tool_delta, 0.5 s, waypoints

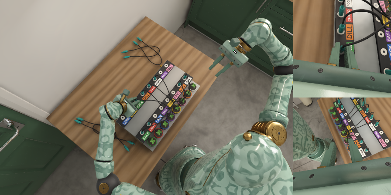R 329 712 371, -56 71 -44, -61 0 79, 30. L -10 927 299, 53 70 49, 68 -1 -73, 12. Base. Camera 1030, 5 95 32, 100 -5 0

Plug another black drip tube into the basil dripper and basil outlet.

R500500500 L500500479501501499518 B500500500
